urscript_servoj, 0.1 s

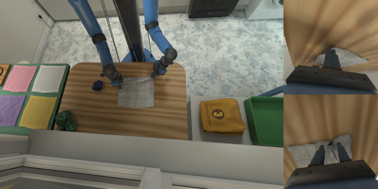R joints -27 13 95 0 -108 -65, 462 -17 174, -1 0 -100, -100 -4 1, 41. L joints 25 -10 116 33 -104 -82, 388 227 178, 21 -48 -85, 92 40 0, 2. Torso joints 638. Base. Camera 812 276 1028, -31 -14 -94, -8 99 -12
servoj([-0.4784, 0.2282, 1.6540, 0.0022, -1.8887, -1.1274]) # right
rq_move(144) # right
servoj([0.4302, -0.1820, 2.0304, 0.5754, -1.8132, -1.4376]) # left
rq_move(250) # left
set_torso([0.638])
set_base([0.000, 0.000, 0.0000])

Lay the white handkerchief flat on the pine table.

servoj([-0.4773, 0.2308, 1.6160, 0.0024, -1.8528, -1.0957]) # right
rq_move(241) # left
